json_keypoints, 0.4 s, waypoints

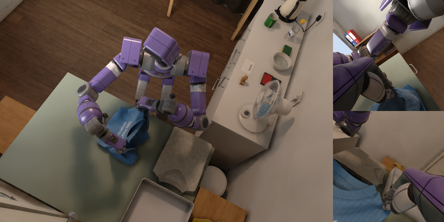R 563 -161 1029, 5 13 -99, 35 93 13, 0, tips 14 39 125, 22 48 125, 6 50 127, -12 47 122. L 319 -75 1040, -5 -17 -98, 29 94 -17, 0, tips 16 -40 125, 21 -51 126, 5 -51 126, -13 -47 122. Base. Camera 948 -108 2426, -41 11 -91, -10 98 16
{"right": {"points": [557.4, -175.8, 1148.3, 559.4, -169.8, 1028.0, 566.3, -151.2, 1030.7], "thumb": [14.4, 39.1, 125.1], "index": [22.4, 48.4, 125.1], "middle": [5.5, 49.5, 126.6], "ring": [-12.4, 46.5, 121.8]}, "left": {"points": [324.8, -55.3, 1157.9, 321.8, -65.7, 1037.9, 315.9, -84.5, 1041.4], "thumb": [15.5, -40.2, 124.7], "index": [21.0, -51.2, 125.9], "middle": [5.4, -51.1, 125.7], "ring": [-12.9, -46.8, 121.5]}, "base": [0.0, 0.0, 0.000]}

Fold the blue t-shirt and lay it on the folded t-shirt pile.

{"right": {"points": [554.0, -189.6, 1159.8, 557.1, -179.8, 1039.8, 563.8, -161.2, 1043.2], "thumb": [19.5, 77.3, 105.0], "index": [18.7, 28.8, 115.5], "middle": [4.9, 36.3, 119.5], "ring": [-12.4, 47.2, 121.8]}, "left": {"points": [321.8, -60.9, 1160.7, 318.9, -72.2, 1040.9, 312.8, -91.2, 1044.5], "thumb": [20.2, -76.2, 105.0], "index": [18.7, -27.8, 114.1], "middle": [4.8, -40.0, 119.1], "ring": [-12.8, -47.6, 121.4]}}
